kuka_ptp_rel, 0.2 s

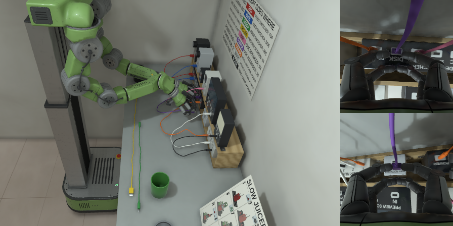R joints -25 -22 54 62 -16 -66 -26, 602 -79 87, 75 -15 -64, 20 98 0, 14, tips 19 -14 131, 18 17 130, -18 5 132, -18 -5 131. L joints -16 -16 45 54 -32 -27 -38, 655 96 57, 90 -1 -43, -1 100 -3, 22, tips 17 17 130, 18 -21 130, -18 -10 130, -18 9 130. Torso joints 800. Base. Camera 295 -1163 1070, 12 73 -68, 99 -8 9

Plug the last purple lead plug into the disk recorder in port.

R: PTP_REL {A1 1.14, A2 -3.23, A3 -0.59, A4 2.56, A5 -0.79, A6 5.43, A7 -3.96}
R: GRIP(0.0)
L: PTP_REL {A1 -0.73, A2 -6.03, A3 4.88, A4 3.51, A5 4.17, A6 -3.32, A7 -2.30}
L: GRIP(20.8)
L: SET_index({index_x 0.0, index_y 1.2, index_z -0.3})
